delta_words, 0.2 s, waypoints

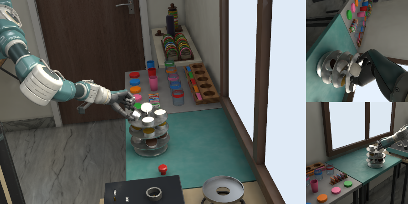R -146 775 1423, 71 68 -19, 25 2 97, 31, tips 15 13 124, 15 75 126, 6 43 74, -10 40 66, -21 39 60. Base. Camera 1745, -4 46 89, 100 9 0

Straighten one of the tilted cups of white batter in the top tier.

R right 0 close 18t501513498i501491498m500500497r500500497l500500498 B500500500
